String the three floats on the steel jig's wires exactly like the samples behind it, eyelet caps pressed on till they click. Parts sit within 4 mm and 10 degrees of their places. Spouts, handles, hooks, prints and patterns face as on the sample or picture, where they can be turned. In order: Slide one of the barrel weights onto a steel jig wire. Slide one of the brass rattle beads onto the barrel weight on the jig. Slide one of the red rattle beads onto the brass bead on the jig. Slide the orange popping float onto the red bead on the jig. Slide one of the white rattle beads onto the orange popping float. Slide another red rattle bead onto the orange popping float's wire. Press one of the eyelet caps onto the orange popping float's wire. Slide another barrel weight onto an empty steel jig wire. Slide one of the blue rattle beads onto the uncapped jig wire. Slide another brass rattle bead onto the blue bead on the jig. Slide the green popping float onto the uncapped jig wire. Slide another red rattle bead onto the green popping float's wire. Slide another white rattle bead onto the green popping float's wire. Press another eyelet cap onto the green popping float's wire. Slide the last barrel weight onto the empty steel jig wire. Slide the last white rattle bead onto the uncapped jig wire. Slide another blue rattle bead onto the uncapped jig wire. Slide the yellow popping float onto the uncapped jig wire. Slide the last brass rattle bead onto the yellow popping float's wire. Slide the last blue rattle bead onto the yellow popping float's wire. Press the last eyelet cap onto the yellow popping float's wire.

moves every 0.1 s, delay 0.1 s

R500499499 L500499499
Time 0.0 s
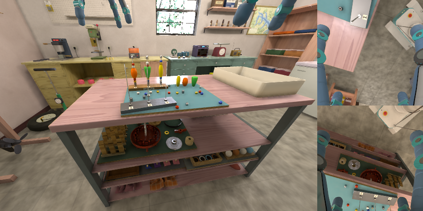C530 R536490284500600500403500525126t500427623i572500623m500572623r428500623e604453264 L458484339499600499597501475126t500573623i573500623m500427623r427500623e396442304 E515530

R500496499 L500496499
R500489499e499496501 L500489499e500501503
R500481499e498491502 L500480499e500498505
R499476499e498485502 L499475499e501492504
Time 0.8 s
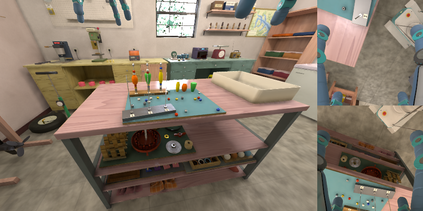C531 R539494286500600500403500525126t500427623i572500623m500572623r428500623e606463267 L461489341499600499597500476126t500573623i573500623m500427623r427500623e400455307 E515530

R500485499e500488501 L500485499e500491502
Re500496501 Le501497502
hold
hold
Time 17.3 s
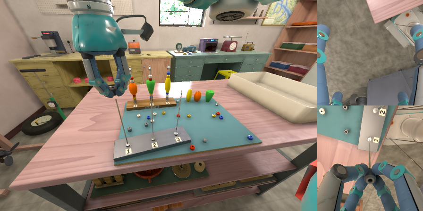C534 R474528306500600500469500405011t500487623i513500624m500512624r487500624e541483333 L392487282500600499585500553126t500573623i573500623m500427623r427500623e374454215 E468534

R501508500
R501511500
R501517499
R500524498
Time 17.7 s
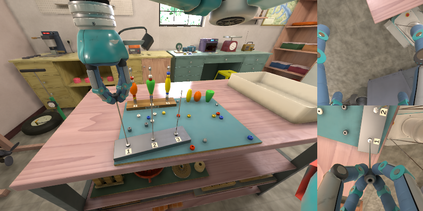C534 R474532307500600500469500405011t500487623i513500624m500512624r487500624e541485333 L392487282500600499585500553126t500573623i573500623m500427623r427500623e374454215 E468534

R500528499
R501526499
R501520499
R501511499
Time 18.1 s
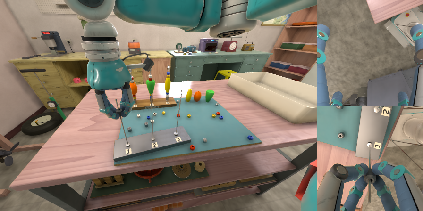C534 R474545307500600500469500405011t500487623i513500624m500512624r487500624e542493331 L392487282500600499585501553126t500573623i573500623m500427623r427500623e374454215 E468534

hold
hold
hold
R500499499t500501499i497499499m500498499r502499499
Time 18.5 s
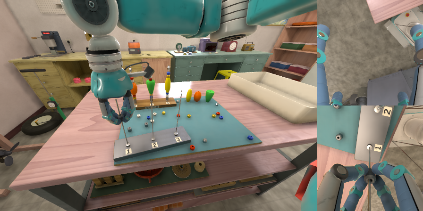C534 R474547306499600500469500405011t500487623i513500624m500512624r487500624e542493331 L392487282500600499585501553126t500573623i573500623m500427623r427500623e374454215 E468534

R500498499t500499500i500500501m500499500r501500500
R501490499t500498500i502500500m500502500r498500500
R501479499t500497500i503500500m500503500r497500500
R500468500t500496500i504500499m500505500r496500500e497480504
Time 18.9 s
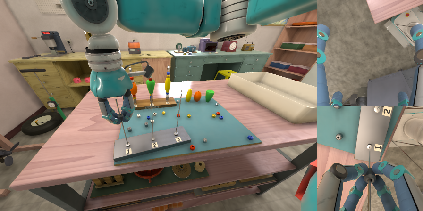C534 R474546306500600500469500405013t500486623i514500625m500513624r487500624e542493331 L392487282500600499585501553126t500573623i573500623m500427623r427500623e374454215 E468534

R500461500t500493500i508500500m500509500r492500500
R502463502i507500499
R505470505m500506499r495500499
R510481513m500502499
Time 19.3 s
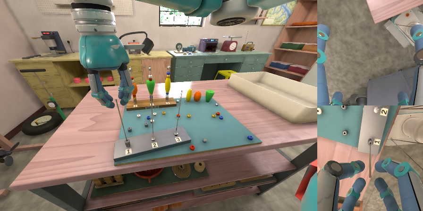C534 R474532307499600500469500405026t500480623i519500624m500519624r480500624e541484333 L392487282500600499585500553126t500573623i573500623m500427623r427500623e374454215 E468534

R514491520
R520504528
R524514533
R525523535
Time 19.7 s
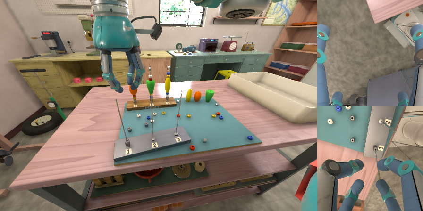C534 R481529318499600500469500405029t500478623i522500623m500521623r478500623e553482336 L392487282500600499585500553126t500573623i573500623m500427623r427500623e374454215 E468534

R524528535
R523531533
R522532531
R522534530
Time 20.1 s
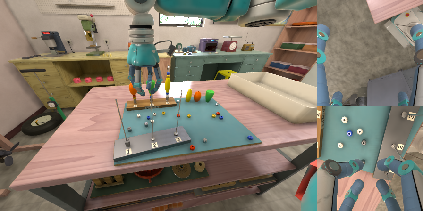C534 R490540331499600500469499405029t500478623i522500623m500521623r478500623e562486336 L392487282500600499585500553126t500573623i573500623m500427623r427500623e374454215 E468534

R521536528
R519538527
R518539525
R516538522
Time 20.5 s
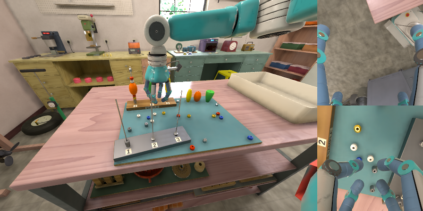C534 R500558345499600500469499405029t500478623i522500623m500521623r478500623e571494334 L392487282500600499585500553126t500573623i573500623m500427623r427500623e374454215 E468534

R514535519
R510527513
R506518508
R503508504
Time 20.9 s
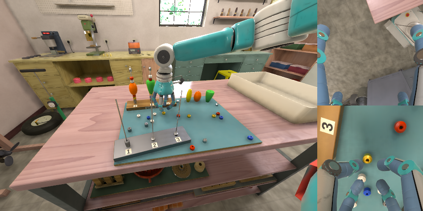C534 R505572353500600500469499405029t500478623i522500623m500521623r478500623e572499332 L392487282500600499585501553126t500573623i573500623m500427623r427500623e374454215 E468534

hold
hold
hold
hold
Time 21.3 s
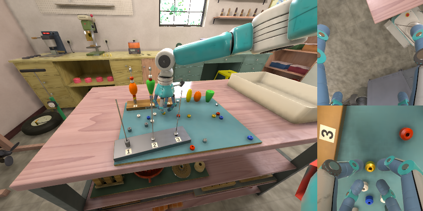C534 R505574354499600500469500405029t500478623i522500623m500521623r478500623e572500332 L392487282500600499585501553126t500573623i573500623m500427623r427500623e374454215 E468534

hold
R500498499
hold
hold
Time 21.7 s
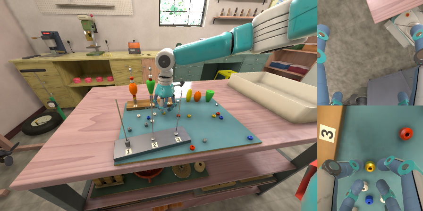C534 R505574354499600500469500405029t500478623i522500623m500521623r478500623e572500332 L392487282500600499585501553126t500573623i573500623m500427623r427500623e374454215 E468534

hold
R499506498t500505500i495500500m500495500r504500500
R499514498
R500515499t500505500i495500500r504500500
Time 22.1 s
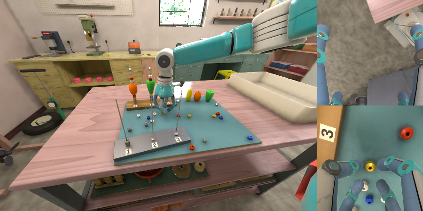C534 R505575354499600500469500405028t500479623i521500623m500521623r479500623e571500332 L392487282500600499585501553126t500573623i573500623m500427623r427500623e374454215 E468534

R501509500t500505500i495500500m500495500r505500500
R501504500t500505500i495500500m500495500r505500500
Rt500505500i495500500m500495500
R500499499t500505500i494500500m500495500r505500500
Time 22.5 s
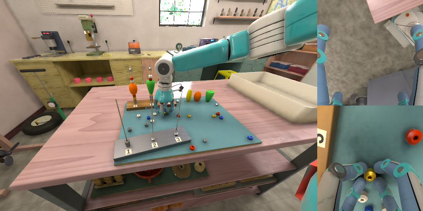C534 R505580354500600500469500405015t500486623i515500623m500514623r485500623e570503331 L392487282500600499585501553126t500573623i573500623m500427623r427500623e374454215 E468534

R500498499t500501500i494500500m500499500r505500500
R500495499t500502499i498500499m500498499r501500500
R500491498t500502498i498500498m500497498r501500498
R499484497r501500498
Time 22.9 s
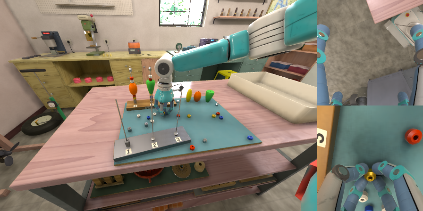C534 R505580354500600500469500405013t500487624i513500625m500514624r486500624e570503331 L392487282500600499585501553126t500573623i573500623m500427623r427500623e374454215 E468534

R496477493
R491467486e499485506
R487460480500500499500e497481507
R484456475
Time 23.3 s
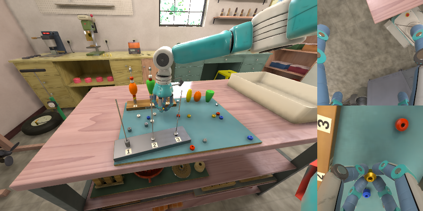C534 R502568349499600500469500405012t500488623i513500623m500514623r486500623e570496333 L392487282500600499585501553126t500573623i573500623m500427623r427500623e374454215 E468534

R482455472
R481457470
R480459468
R479460466
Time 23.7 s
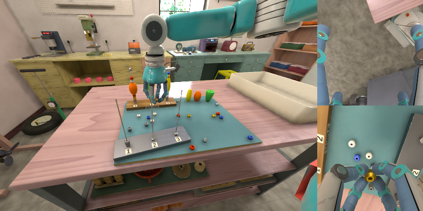C534 R495552339500600500469500405012t500488623i513500623m500514623r486500623e567491335 L392487282500600499585501553126t500573623i573500623m500427623r427500623e374454215 E468534

R478461465
R476464464
R475467463
R475473462
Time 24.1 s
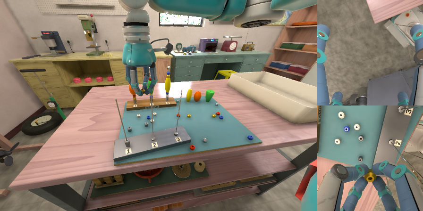C534 R484534322500600500469500405012t500488623i513500623m500514623r486500623e553484336 L392487282500600499585501553126t500573623i573500623m500427623r427500623e374454215 E468534

R477479463
R482488470
R487496479
R494499489
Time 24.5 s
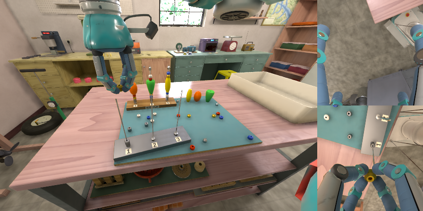C534 R475527308500600500469500405012t500488623i513500623m500514623r486500623e541482333 L392487282500600499585501553126t500573623i573500623m500427623r427500623e374454215 E468534

hold
hold
hold
hold
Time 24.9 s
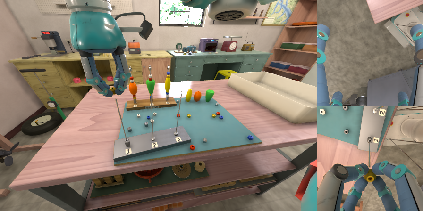C534 R474527306500600500469500405012t500488623i513500623m500514623r486500623e540482333 L392487282500600499585501553126t500573623i573500623m500427623r427500623e374454215 E468534

R500503500
R501508501
R501509500
R501508499
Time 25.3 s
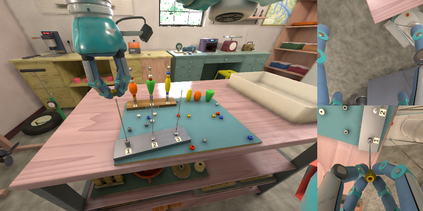C534 R474529307500600500469500405012t500488623i513500623m500514623r486500623e540483333 L392487282500600499585500553126t500573623i573500623m500427623r427500623e374454215 E468534

R500512499
R500518499
R501525499
R501528499
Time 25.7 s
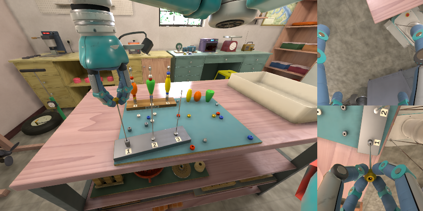C534 R474535307500600500469500405012t500488623i513500623m500514623r486500623e541487333 L392487282500600499585500553126t500573623i573500623m500427623r427500623e374454215 E468534

R501526499
R500520499
R501510499
R501502499
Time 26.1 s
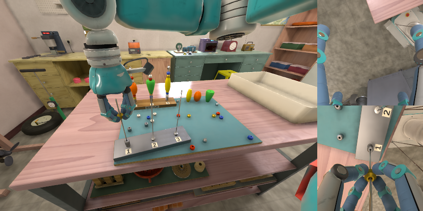C534 R474546307500600500469500405012t500488623i513500623m500514623r486500623e541493331 L392487282500600499585501553126t500573623i573500623m500427623r427500623e374454215 E468534

hold
hold
R500499499t500501500
R500498499i499500500m500499500r501500500
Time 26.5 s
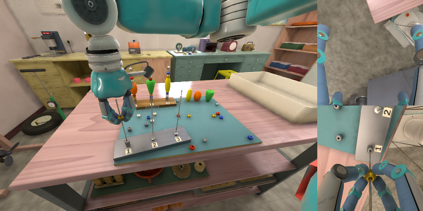C534 R474547307500600500469500405012t500488623i513500623m500514623r486500623e542494331 L392487282500600499585501553126t500573623i573500623m500427623r427500623e374454215 E468534

R501490499t500499500i501500500m500501500r499500500
R501480499t500498500i502500500m500503500r498500500
R500469499502500501500t500496500i504500500m500504500r496500500e498482504
R501462499503500502500t500495500i505500500m500505500r495500500e499476505
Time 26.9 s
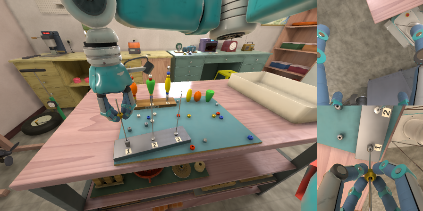C534 R474543307500600500469500405015t500486624i514500624m500515624r485500623e542492332 L392487282500600499585501553126t500573623i573500623m500427623r427500623e374454215 E468534

R504465499503501502500t500493500i507500500m500506500r494500500
R509472498503501501500
R521479496503501501500
R533485494503501501500
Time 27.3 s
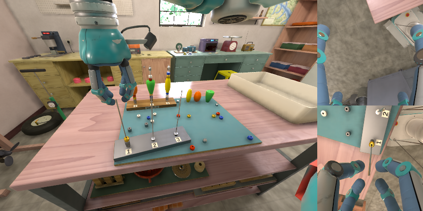C534 R475530307498600504468503405027t500480624i520500623m500520623r480500623e542483334 L392487282500600499585500553126t500573623i573500623m500427623r427500623e374454215 E468534

R544495493503501501500
R550504492502500502500
R550513494502500502500
R547520495503501501500
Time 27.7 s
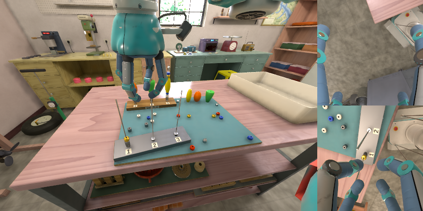C534 R493528304495600509467507406029t500479624i522500623m500522623r478500623e557482337 L392487282500600499585500553126t500573623i573500623m500427623r427500623e374454215 E468534

R543528496502501499500
R540533498500501497500
R535538500498501497500
R531541501
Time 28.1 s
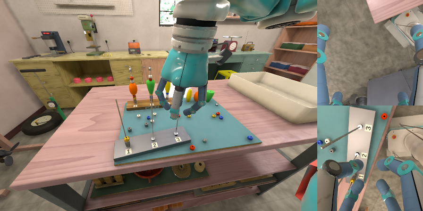C534 R514542303497599511466509407029t500479624i522500623m500522623r478500623e579489334 L392487282500600499585500553126t500573623i573500623m500427623r427500623e374454215 E468534

R527544502501500501500
R523545502504500504500
R518544503503501504500
R514541504
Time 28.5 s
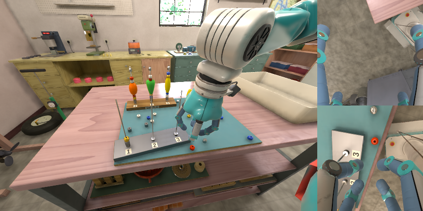C534 R524562304494599513465510407030t500479624i522500623m500522623r478500623e593497327 L392487282500600499585500553126t500573623i573500623m500427623r427500623e374454215 E468534

R509532504
R505521502
R502510500
hold
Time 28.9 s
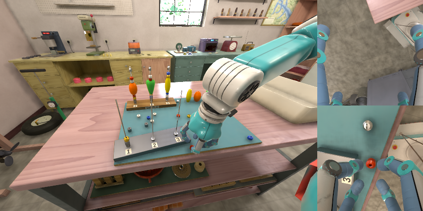C534 R528574306494599513464510407030t500479624i522500623m500522623r478500623e596501324 L392487282500600499585500553126t500573623i573500623m500427623r427500623e373454215 E468534

hold
R500498500
hold
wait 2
R500499500
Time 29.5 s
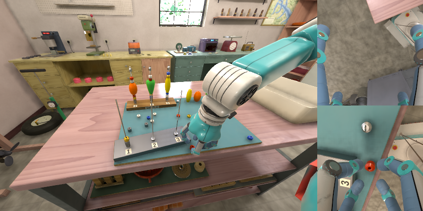C534 R528575306493599513464510407030t500479624i522500623m500522623r478500623e596501324 L392487282500600499585501553126t500573623i573500623m500427623r427500623e374454215 E468534

hold
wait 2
R500501500t500505500i495500500m500495500r504500501
R500504500
R500507500r505500500
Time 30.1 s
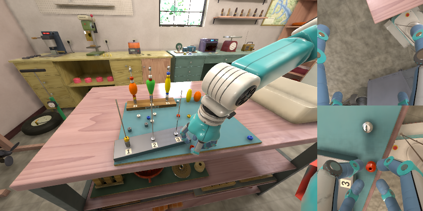C534 R528576306493599513464510407024t500482624i519500624m500519624r480500624e596502324 L392487282500600499585501553126t500573623i573500623m500427623r427500623e374454215 E468534

R500509500t500502499i497500499m500497499r503500499
R500509500i499500500m500499500
R500507500500501499500
R501504498497501498500
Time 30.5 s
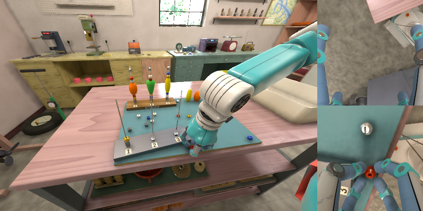C534 R527579307494599513464510407019t500484623i517500623m500517623r483500623e595504324 L392487282500600499585501553126t500573623i573500623m500427623r427500623e374454215 E468534

R503501495493500497500
R503499496491500496500
R502499497491500496500
R501499498
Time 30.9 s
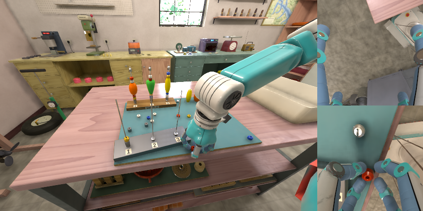C534 R528580305499600501464501407020t500484623i517500623m500517624r483500623e594503325 L392487282500600499585501553126t500573623i573500623m500427623r427500623e374454215 E468534

hold
hold
hold
hold
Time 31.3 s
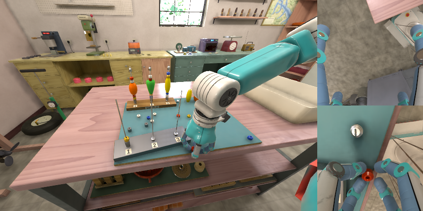C534 R529580305500600500464500407020t500484623i517500623m500517624r483500623e594503325 L392487282500600499585501553126t500573623i573500623m500427623r427500623e374454215 E468534

R501499499
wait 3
R500500500t500501501i497500500m500497500r502500501
R499501501t500504501i494500500m500494500r504500501
R499500501t500504500
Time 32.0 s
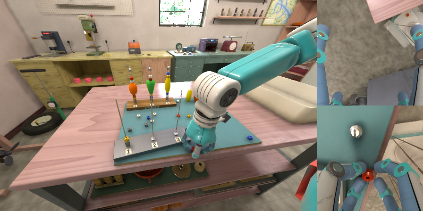C534 R529581305500600500464500407018t500484623i517500624m500516624r484500623e594503325 L392487282500600499585501553126t500573623i573500623m500427623r427500623e374454215 E468534

Rt500506500i498500499m500494500r506500500
R500497501t500501499m500498499r507500499
R500494500t500502499i493500497m500496498r504500498
R499487498r502500498
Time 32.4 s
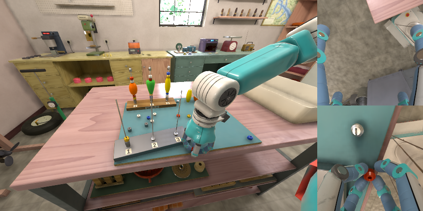C534 R528580305500600500464500407013t500487624i517500625m500513625r487500624e594503325 L392487282500600499585500553126t500573623i573500623m500427623r427500623e374454215 E468534

R496480494500499500500r500500499
R492471490i497500499
R487463486
R482458487500499500500
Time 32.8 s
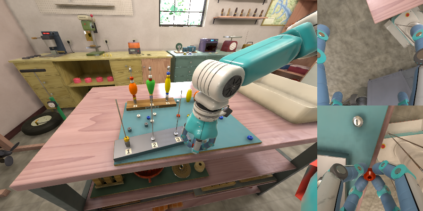C534 R526572303500600500465500406012t500486624i513500624m500512624r486500624e592500327 L392487282500600499585501553126t500573623i573500623m500427623r427500623e373454215 E468534

R478456489
R474456493
R471457496500499499500
R468459500
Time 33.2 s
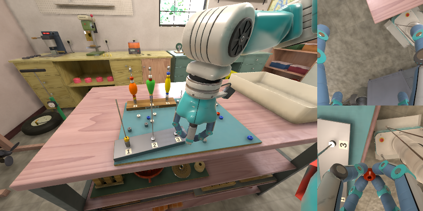C534 R517554298499600500466500406012t500486624i513500624m500512624r486500624e581495332 L392487282500600499585501553126t500573623i573500623m500427623r427500623e374454215 E468534

R465462503500499500500
R463466506
R461469509500499500500m500498499r502499499
R458473511
